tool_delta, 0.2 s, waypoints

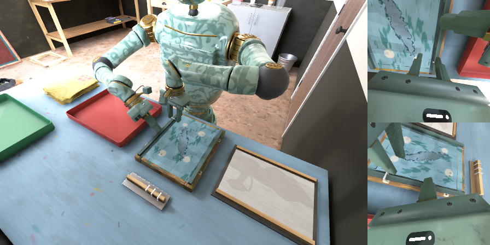R -87 484 478, 66 64 -39, -17 -37 -91, 0. L -23 470 533, 0 100 -1, -80 1 61, 33. Base. Camera 1349, 2 68 73, 100 -3 0

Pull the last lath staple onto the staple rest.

R501500500499500499500 L481526501500499487500 B500500500
